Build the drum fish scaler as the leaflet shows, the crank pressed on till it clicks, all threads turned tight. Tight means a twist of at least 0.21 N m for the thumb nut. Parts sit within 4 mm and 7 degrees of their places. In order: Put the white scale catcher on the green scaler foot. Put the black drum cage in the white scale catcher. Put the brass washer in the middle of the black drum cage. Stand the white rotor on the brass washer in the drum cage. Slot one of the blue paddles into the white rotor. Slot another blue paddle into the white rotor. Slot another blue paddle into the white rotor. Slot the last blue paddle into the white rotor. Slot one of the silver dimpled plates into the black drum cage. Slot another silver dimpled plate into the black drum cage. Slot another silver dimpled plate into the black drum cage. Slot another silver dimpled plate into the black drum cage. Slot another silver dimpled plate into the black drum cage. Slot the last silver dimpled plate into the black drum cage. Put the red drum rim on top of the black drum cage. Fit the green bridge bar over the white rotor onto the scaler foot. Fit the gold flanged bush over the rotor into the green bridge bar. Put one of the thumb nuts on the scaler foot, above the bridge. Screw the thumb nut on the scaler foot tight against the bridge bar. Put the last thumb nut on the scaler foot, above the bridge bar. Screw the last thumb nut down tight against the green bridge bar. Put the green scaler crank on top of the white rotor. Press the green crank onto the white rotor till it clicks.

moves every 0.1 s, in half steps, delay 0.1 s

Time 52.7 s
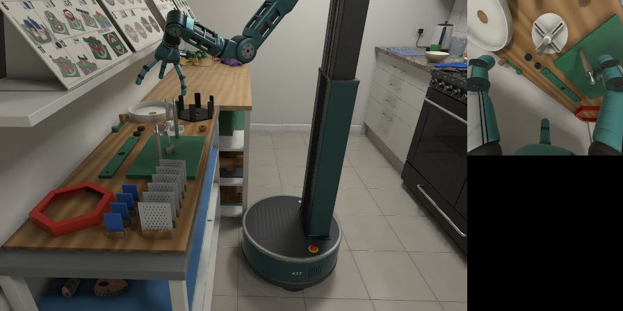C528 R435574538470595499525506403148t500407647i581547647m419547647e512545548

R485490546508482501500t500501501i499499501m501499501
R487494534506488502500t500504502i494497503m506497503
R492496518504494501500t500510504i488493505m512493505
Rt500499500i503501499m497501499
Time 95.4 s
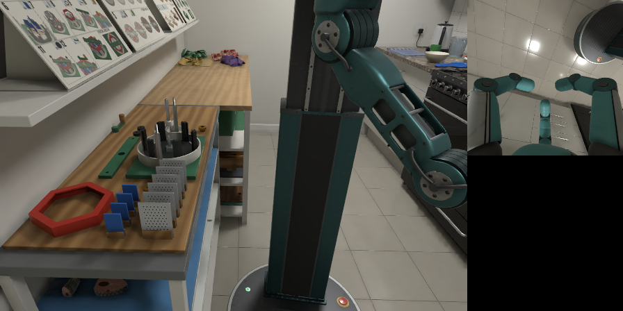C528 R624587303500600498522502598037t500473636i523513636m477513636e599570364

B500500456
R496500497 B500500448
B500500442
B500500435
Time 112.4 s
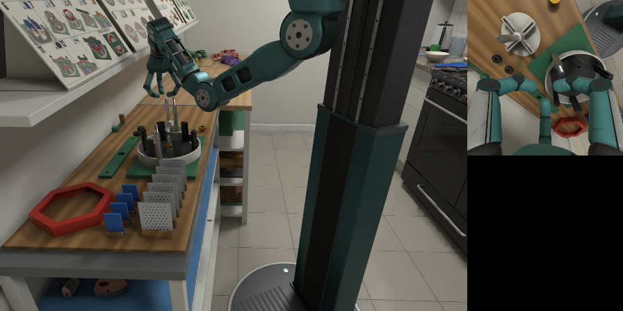C528 R439581521498600499535500406030t500477636i520511636m480512636e488564474

R499516560502490502500
R497524572502490500500
R493532576500488498500
R489532572500488498500
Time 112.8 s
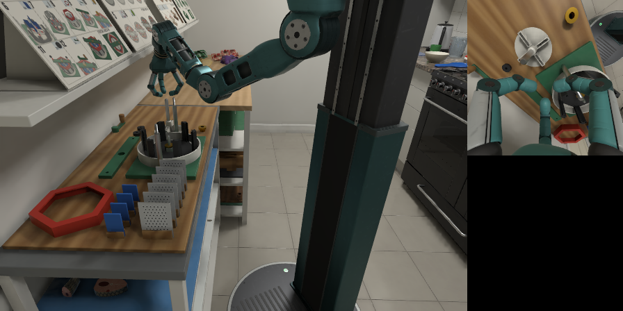C528 R439585534499600499542500409030t500477636i520511636m480512636e490561479

R487526558502492500500
R489516540502494500500
R494508520502496500500
hold
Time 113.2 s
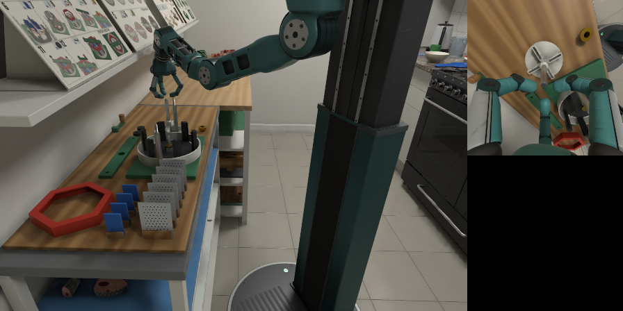C528 R437590545501600499547499412030t500477636i520511636m480512636e490551486

hold
hold
R500512498t500505500i496498500m504498500
R498524498502500500500
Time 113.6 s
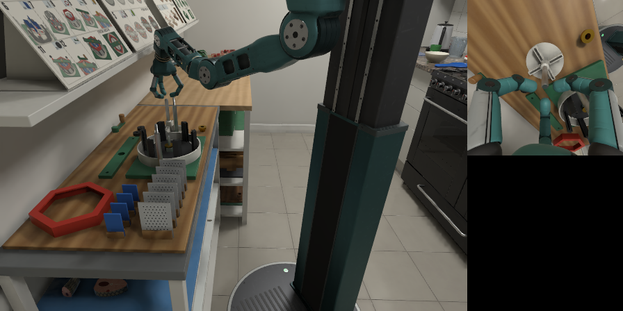C528 R437590545500600500547500412030t500477636i520511636m480512636e490552486

R498530498i496498500m504497500
R500530500t500503501i496498500m504497500
R502530500t500503501i496498500m504498500
R500524500t500503500i496498500m504497500
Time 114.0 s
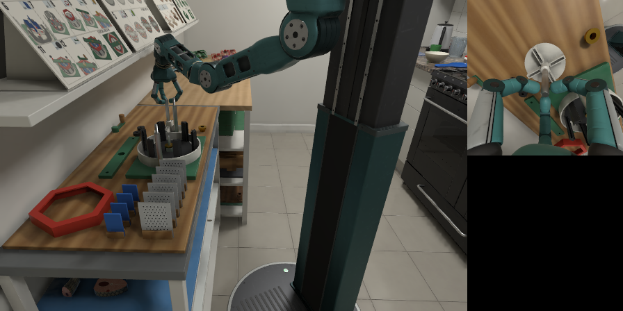C528 R436597545500600500547500412019t500482636i515509636m485509637e490555485

R500514500t500504500i496497500m504497500
R500506500t500504500i496498500m504497500
Rt500504500i500500499m502499500
Rt500502498i497498497m503498497
R500502500t500506494i490494492m510494492
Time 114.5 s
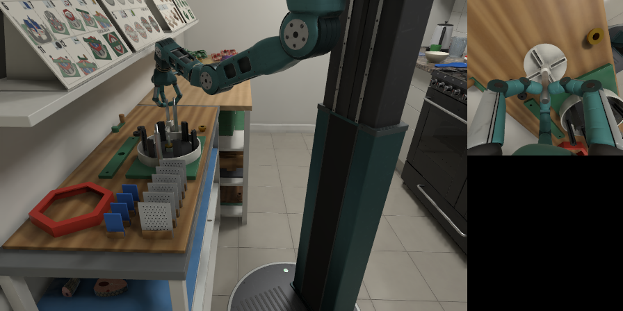C528 R436599545500600501547501412011t500486637i512507637m488507637e491556484

Rt500510491i484491488m515491487
Rt500508495i488493492m512493491
R500496500t500507495
R502484498500500502500
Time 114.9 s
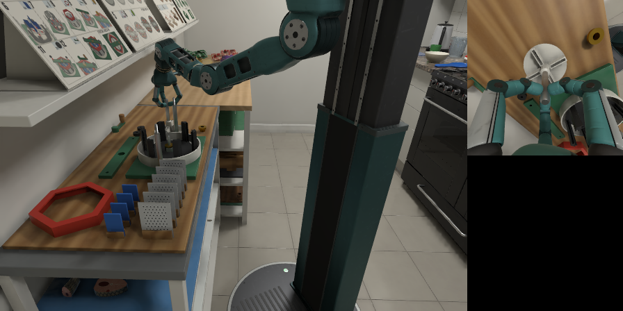C528 R436599545500600500547500412009t500487635i511506636m489506636e491556484

R502472494
R506464486504500504500t500508494i487493490m513493489
R510464476504500506500
R510472474504500506500t500509493i486492488m515492488
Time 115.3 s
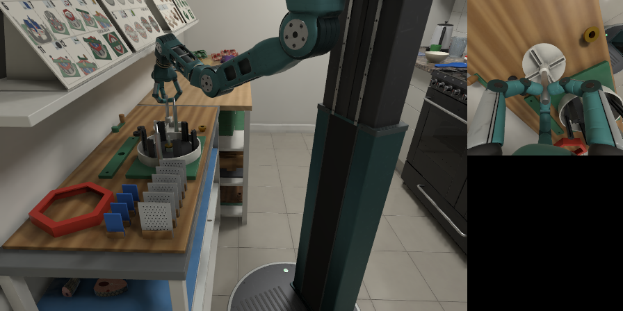C528 R437594543498600502547503412009t500487635i511506636m489506636e491558484

R508480474t500511492i484491487m516491486
R506488474502500502500
R504494474
R504498482
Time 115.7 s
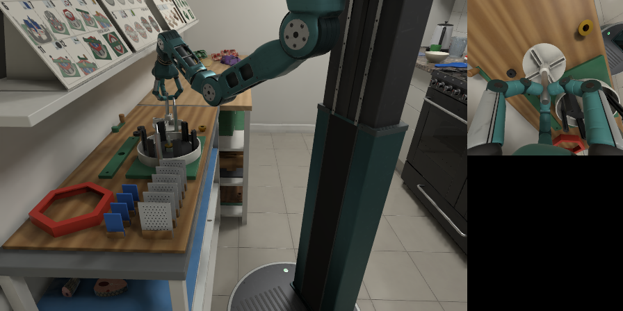C528 R439591538495600504547506412009t500487635i511506636m489506636e493563480

hold
hold
hold
hold
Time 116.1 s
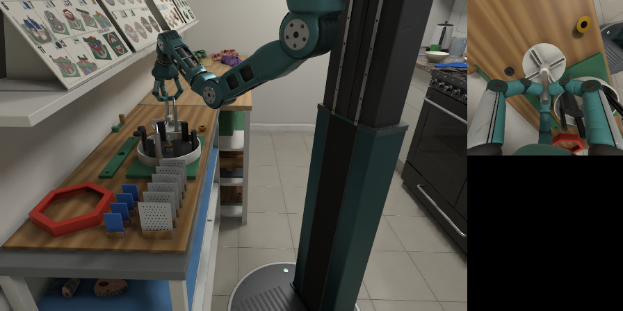C528 R439590536495600504547506412009t500487636i511506636m489506636e493565479

hold
R500494500
R500488500e500490500
R500478500e500478500
R500466498e500466500
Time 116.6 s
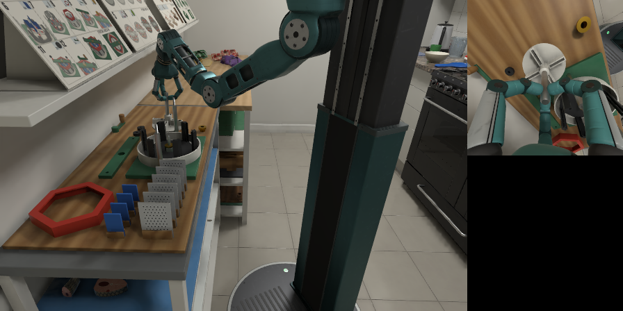C528 R439589536495600504547506412009t500487636i511506636m489506636e493564479

R502456498e500460500
R502448498e498456502
R500450500e498456502
R500454500e500458502
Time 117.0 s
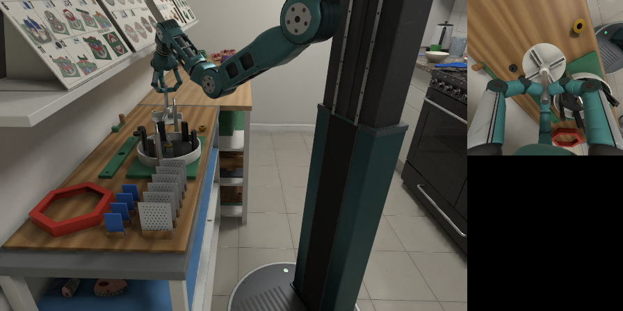C528 R439581536495600504547506412009t500487636i511506636m489506636e493556479

R500458500e500460500
R500458500e500460500
R500458500e500460500
R500456500e500460500
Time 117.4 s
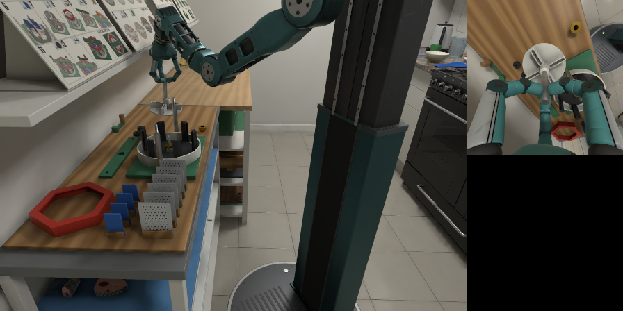C528 R439570536495600504547506412009t500487636i511506636m489506636e493545479

R502458500e500460500
R502458498e500460500
R500460498e500460500
R500458500e500460500
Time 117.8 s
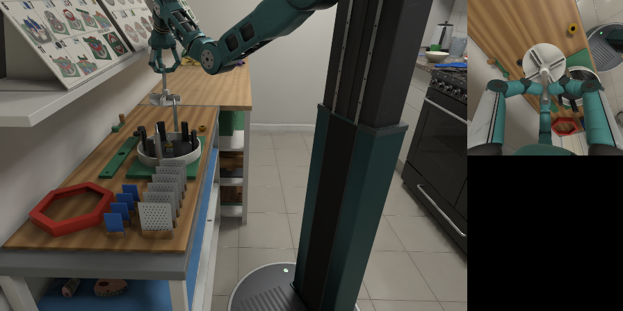C528 R439563536495600504547506412009t500487636i511506636m489506636e493538479

R500460500e500460500
R502460500e502460500
R502456498e500458500
R500454500e500458500
